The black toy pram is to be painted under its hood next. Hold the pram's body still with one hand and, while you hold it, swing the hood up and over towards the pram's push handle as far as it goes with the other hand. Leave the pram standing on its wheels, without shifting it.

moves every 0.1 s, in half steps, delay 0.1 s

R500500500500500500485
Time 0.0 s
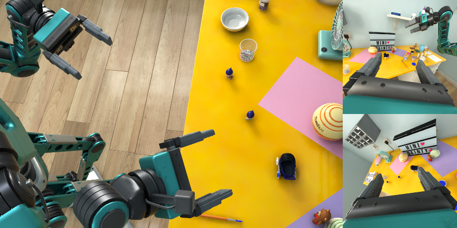C565 R507642292576550542524539411094e455669221 L444653356579511440439504421094e366711398

R505510503498502501500
R511526509496504501500
R522548519492506502500
R530568525488508503500
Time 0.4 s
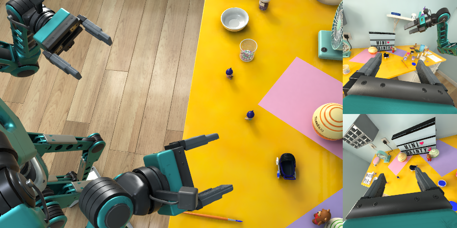C565 R509646294576551540522537410079e455669221 L444653356579511440439504421094e366711398

R536580529487510504500
R536582531485510504500
R533574528487508504500
R528560523490508503500e524394497
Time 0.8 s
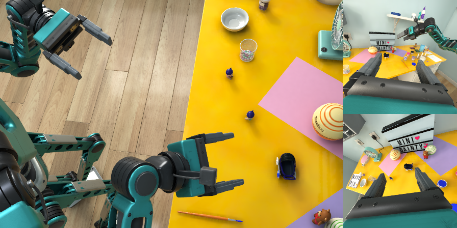C565 R517663300577557528514527405079e456661219 L444653357579511440439504421094e366711398

R524552518492508502500e525352507
R523552516490508503500e530336533
R527562521488508503500e545356570
R532574530487508506500
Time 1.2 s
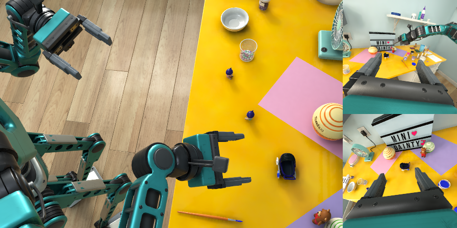C565 R523676304577560519508520402079e462632222 L444652356579511440439504421094e366711398

R534582532487508506500e561438611
R537584529487510504500e557470612
R539584526487510504500e553496610
R538586524487510504500
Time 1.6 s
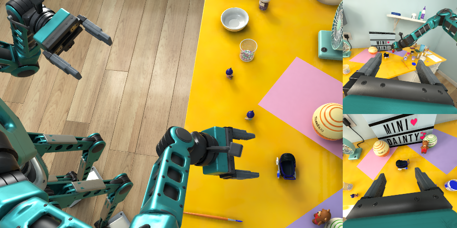C565 R532697312576565505499509400079e479616252 L444653357579511440439504421094e366711398

R537584514488508503500
R537580506491506505500
R531562499492506502500e518532549
R522542498494504502500e509506552
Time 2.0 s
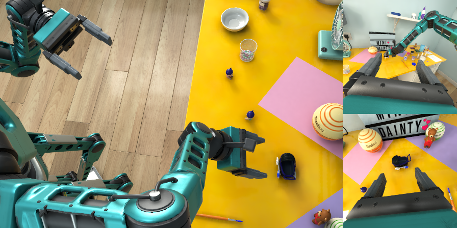C565 R539713314574567497494502400079e484622264 L444653356579511440439504421094e366711398

R512520497e502492535
hold
hold
hold
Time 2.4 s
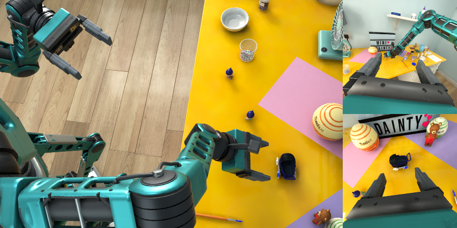C565 R541716313574567495493500400079e486623272 L444653356579511440439504421094e366711398

hold
R500500500
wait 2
R513510501e501496525
R523520500e500492550
R520518498e497488547
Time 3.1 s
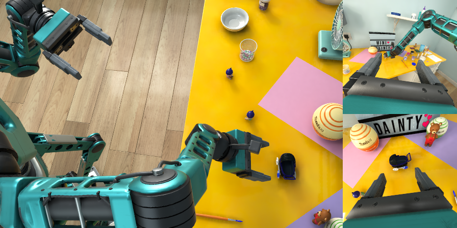C565 R542717313574567495493500400079e486622274 L444652356579511440439504421094e366711398

Re498496523
hold
hold
hold
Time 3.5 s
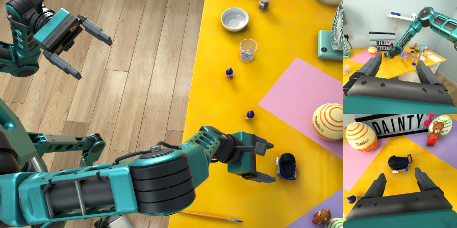C565 R545720313574567495493500400079e485621280 L444653357579511440439504421094e366711398

hold
R500498500e498500499 L500498500e509502504
Re497502497 Le519506507
Re494504495 Le526510509
Re494504493 Le530512510
